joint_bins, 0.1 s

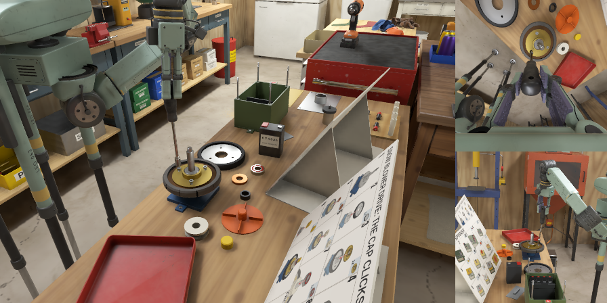R joints -47 113 49 104 48 112 -111, 557 -105 291, -5 -14 -99, 55 -83 9, 31. Torso joints 610. Base. Camera 856 -794 570, -20 83 -53, 98 22 -2

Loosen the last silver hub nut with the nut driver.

131 130 130 126 128 131 172 47 128 128 128 128
